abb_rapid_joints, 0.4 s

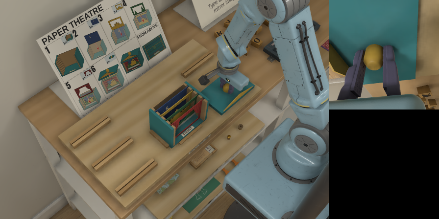R joints -8 25 -15 137 12 23 62, 398 -23 48, 0 0 -100, 100 0 0, 25. Torso joints 519. Camera -93 724 1156, 41 -39 -82, -69 -72 0
MoveAbsJ [-8.3,24.6,-14.5,137.5,12.3,22.9,62.0], vmax, fine, tool0;
g_MoveTo 24.5;
Set_torso [518.6];

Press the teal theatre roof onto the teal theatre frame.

MoveAbsJ [-11.2,20.8,-17.8,136.5,8.0,28.6,63.1], vmax, fine, tool0;
g_MoveTo 0.0;
